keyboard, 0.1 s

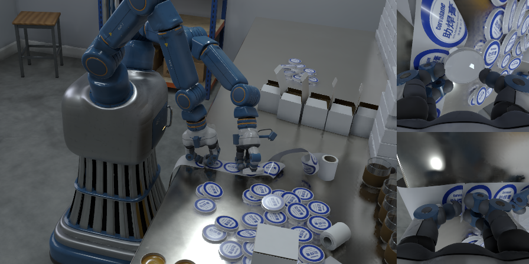R 71 786 1222, 25 97 -5, 95 -26 -20, 1, tips 0 -13 108, 15 11 110, -15 11 110. L 206 766 1164, 11 82 -56, 15 -57 -81, 45, tips 0 36 108, 15 -35 110, -18 -27 108. Camera 803, 3 49 87, 100 -6 0

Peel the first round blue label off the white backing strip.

R> z5 L> x15
